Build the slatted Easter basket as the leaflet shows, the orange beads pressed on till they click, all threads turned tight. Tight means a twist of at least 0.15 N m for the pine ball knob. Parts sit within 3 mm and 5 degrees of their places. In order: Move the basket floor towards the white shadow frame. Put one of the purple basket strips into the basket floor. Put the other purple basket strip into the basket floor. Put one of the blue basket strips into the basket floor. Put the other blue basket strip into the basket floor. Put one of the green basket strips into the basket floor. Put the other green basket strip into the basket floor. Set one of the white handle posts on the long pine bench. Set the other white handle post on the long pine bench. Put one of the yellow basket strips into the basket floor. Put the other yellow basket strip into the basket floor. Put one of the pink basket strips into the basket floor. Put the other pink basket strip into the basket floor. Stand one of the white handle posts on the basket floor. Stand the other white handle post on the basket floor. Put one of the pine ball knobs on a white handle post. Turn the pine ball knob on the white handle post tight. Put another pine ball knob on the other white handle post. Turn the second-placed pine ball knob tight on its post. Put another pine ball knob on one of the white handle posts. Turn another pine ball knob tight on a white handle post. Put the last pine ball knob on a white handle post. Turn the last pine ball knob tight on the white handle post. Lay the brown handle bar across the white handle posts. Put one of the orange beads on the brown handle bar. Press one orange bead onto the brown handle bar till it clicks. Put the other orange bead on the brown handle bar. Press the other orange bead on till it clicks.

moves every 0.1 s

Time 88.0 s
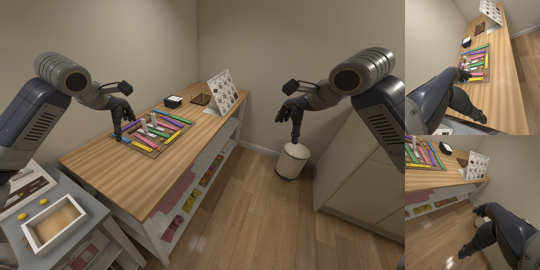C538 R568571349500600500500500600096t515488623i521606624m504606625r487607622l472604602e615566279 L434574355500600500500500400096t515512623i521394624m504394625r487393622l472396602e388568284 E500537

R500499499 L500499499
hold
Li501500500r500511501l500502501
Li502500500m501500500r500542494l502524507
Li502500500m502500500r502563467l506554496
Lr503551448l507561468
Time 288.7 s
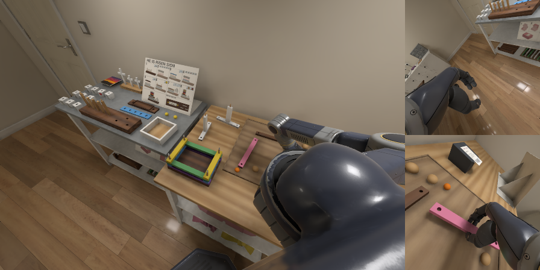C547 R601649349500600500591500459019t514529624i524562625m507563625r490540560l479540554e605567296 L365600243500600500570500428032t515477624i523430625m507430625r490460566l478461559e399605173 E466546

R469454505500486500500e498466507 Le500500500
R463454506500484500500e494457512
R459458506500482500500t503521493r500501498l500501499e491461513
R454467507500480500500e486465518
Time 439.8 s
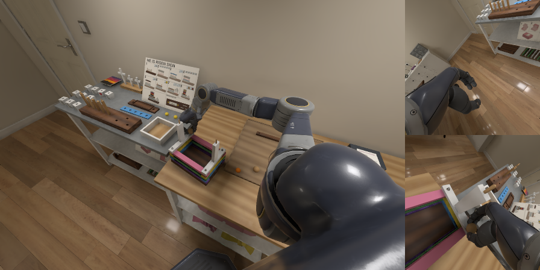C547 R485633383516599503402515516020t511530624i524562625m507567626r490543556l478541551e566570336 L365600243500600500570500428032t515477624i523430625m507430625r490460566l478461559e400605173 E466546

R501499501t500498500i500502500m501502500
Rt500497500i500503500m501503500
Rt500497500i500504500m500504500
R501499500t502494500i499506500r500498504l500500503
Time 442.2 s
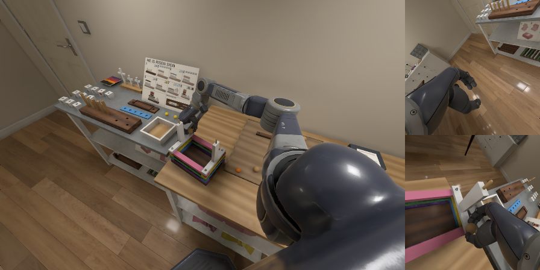C547 R485633383516599497402515491023t515528624i524564625m507566625r490540562l480539556e558572338 L365600243500600500570500428032t515477624i523430625m507430625r490460566l478461559e400605173 E466546

Rt501511498r500500497l500500498e500501500
Ri499496499m499495498r500500497l500500498
Rl500500498
Rt502515496i499494498m499493497r499501497l500501498
Rt503524492i499490497m500489496
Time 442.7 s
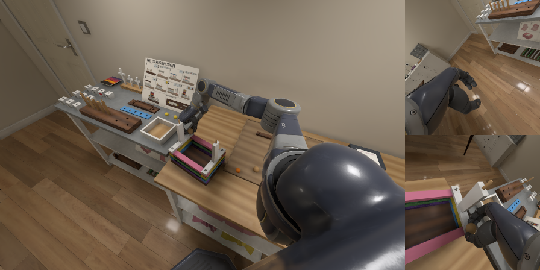C547 R484633383515599497401515492022t515528624i523564625m506566625r490541559l479540553e558573338 L365600243500600500570500428032t515477624i523430625m507430625r490460566l478461559e400605173 E466546

R501499500501501499500t504533486i498485495m500484493l500501499
R501499499503508499500t504533486r500501499l500501499
R500499499505514499500t504533486i497484495m499483493
R500499499506517500500r500501499l500501499
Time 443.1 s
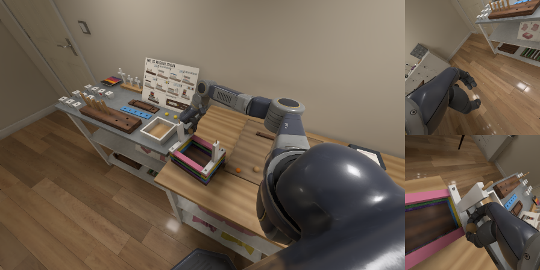C547 R485633383516599499401516503020t513529624i524563625m507566625r490542557l478541551e562572337 L365600243500600500570500428032t515477624i523430625m507430625r490460566l478461559e400605173 E466546

R500499499506516500500r500501499e512490497
R501499499504510500500t509533486i498486495m499482492
R501499500
R501499500500501500500t512534486i498487495
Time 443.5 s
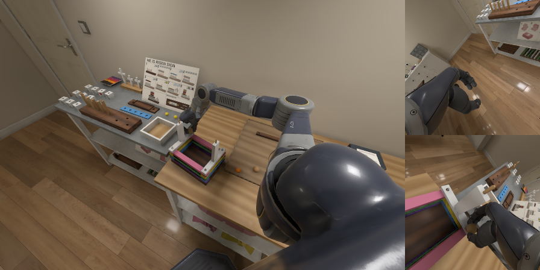C547 R485633383516599502403516519019t510530624i524561625m507566625r490542556l478542551e565569336 L365600243500600500570500428032t515477624i523430625m507430625r490460566l478461559e400605173 E466546

hold
R501499499501503500500
R501499499504515499500t513534485m498481491
R500499499506528499500
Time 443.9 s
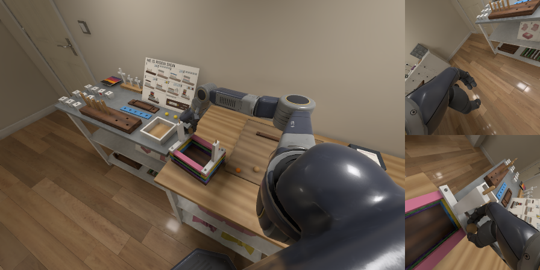C547 R485633383517598503405516528019t509530624i524560624m507567625r490542556l478542551e566568336 L365600243500600500570500428032t515477624i523430625m507430625r490460566l478461559e400605173 E466546

R500499499506524500500
Rt517534485i498490496
R500499500501503500500t508531486i498493497m500476489
Rt499516493i498490497m500492498
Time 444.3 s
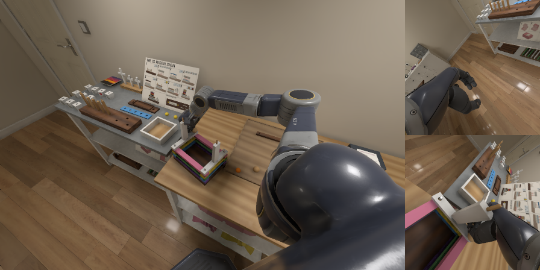C547 R484633383518598504413514548000t521550617i523558623m505551619r490542556l478542551e567564336 L365600243500600500570500428032t515477624i523430625m507430625r490460566l478461559e400605173 E466546

R501499498t498513494i498488496m500497500
Rm500498500
Rt500512493i498487495
Ri498487495
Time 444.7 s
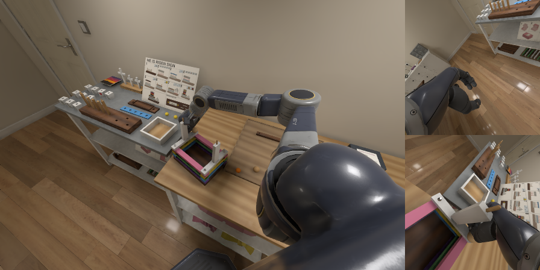C547 R484632383518598504414514548000t518551618i522558624m506551620r490542556l478542551e567564336 L365600243500600500570500428032t515477624i523430625m507430625r490460566l478461559e400605173 E466546

Rm500497498
Rt499504497i499492497m500501500r500501498l500501498
Rt498496501i500496499m500504502
Rt497488504i501501501m500508504r500501498
Rt497484505i501504502m501510505r499501499
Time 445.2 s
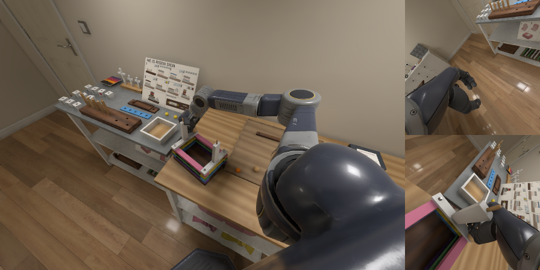C547 R484632383518598504414514548000t516544620i523558625m506556623r490543554l478543549e567564336 L365600243500600500570500428032t515477624i523430625m507430625r490460566l478461559e400605173 E466546

Rt498490504i501501501m501504503r500500502l501499502
Rt499495504i501497501m500498502r500497512l501496511
Rt499496503i500495500
Rt499498502i500494500m500495500
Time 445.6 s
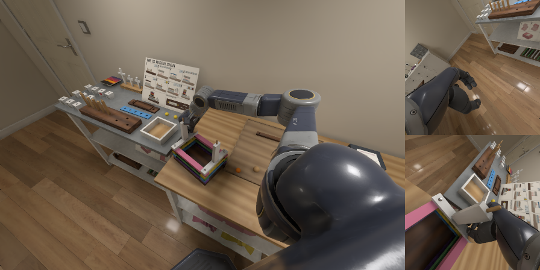C547 R484632383518598504414514548001t517540623i524556626m506556626r490540565l479539559e567564336 L365600243500600500570500428032t515477624i523430625m507430625r490460566l478461559e400605173 E466546

R502499499t498492501i500502499m500505499r500500502l500500502
R501495499t498480501i500515500m500514500r500500501
R502489499t498474500i499514499m500517500
R504480498500502500500t498476499i500513500e502486500
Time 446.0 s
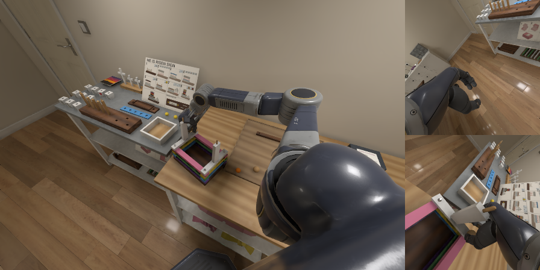C547 R485629383518598503414514549034t515520624i523568625m506570625r490540566l478539560e568563335 L365600243500600500570500428032t515477624i523430625m507430625r490460566l478461559e400605173 E466546

R508475496500506500500t500493500
R518479491500515500500t500503500
R530486485500525500500t500507501
R542492480500533500500
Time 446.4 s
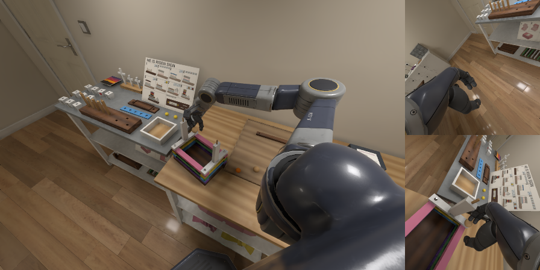C547 R495621378519598498431514571038t515519624i524572625m506573625r490540566l479539560e574555332 L365600243500600500570500428032t515477624i523430625m507430625r490460566l478461559e400605173 E466546

R549496476500539500500e524479481
R551497475500542500500e523480480
R551496475500542499500e520485481
R551497475499542499500e517489482
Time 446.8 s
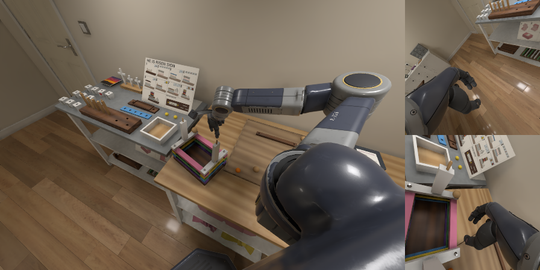C546 R517620367514598488486514598037t515521624i524572625m506573625r490540566l479539560e585547323 L365600243500600500570500428032t515477624i523430625m507430625r490460566l478461559e400605173 E466546

R551499475499542500500e517492481
R552501475499542499500e516495482
R552503474499542499500e517498481
R550508475499540499500e515501482
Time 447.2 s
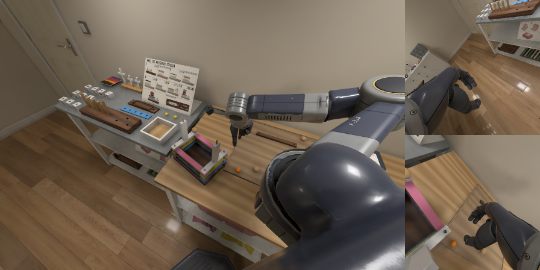C546 R539621356504598482547514587037t515521624i524572625m506573625r490540566l479539560e593545313 L365600243500600500570500428032t515477624i523430625m507430625r490460566l478461559e400605174 E466546

R547515477499538500500e513505483
R542525479499534500500
R537535481499530499500
R533540484499526499500
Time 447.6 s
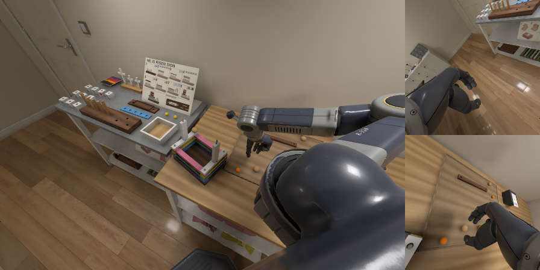C546 R556633347495598481583515554037t515521624i524572625m506573625r490540566l479539560e600550306 L365600243500600500570500428032t515477624i523430625m507430625r490460566l478461559e400605174 E466546

R528540485500522500500e508524491
R521534489500516500500e504518495
R514526492500511499500
R506516496
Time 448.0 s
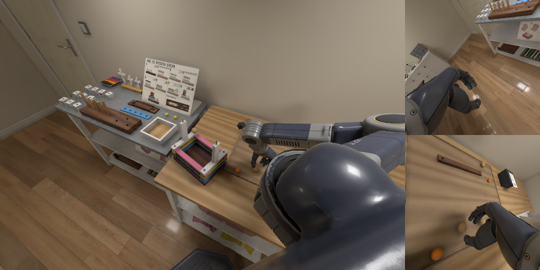C546 R564648343491598483593514535037t515521624i524572625m506573625r490540566l479539560e602560303 L365600243500600500570500428032t515477624i523430625m507430625r490460566l478461559e400605174 E466546

R501508499500501500500
hold
hold
R501499499
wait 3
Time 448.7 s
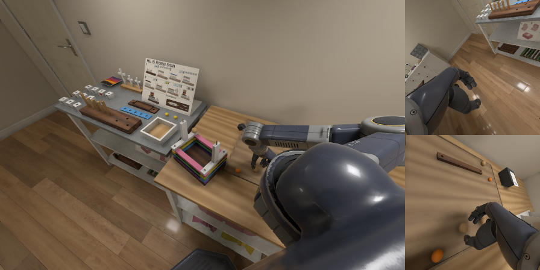C546 R564649343491598483593515535037t515521624i524572625m506573625r490540566l479539560e602561303 L365600243500600500570500428032t515477624i523430625m507430625r490460566l478461559e400605174 E466546

R500504500
R500509500
R499512500
R499512500501500499500
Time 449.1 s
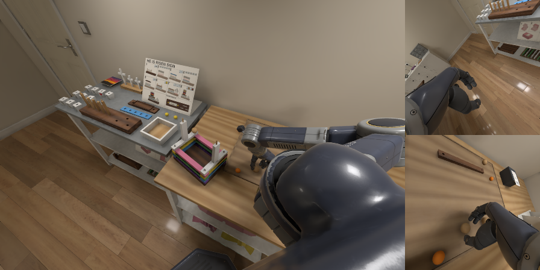C546 R564652343491598483593514535037t515521624i524572625m506573625r490540566l479539560e601564304 L365600243500600500570500428032t515477624i523430625m507430625r490460566l478461559e400605174 E466546

R500510500
R500509499
R500506499
R501504500
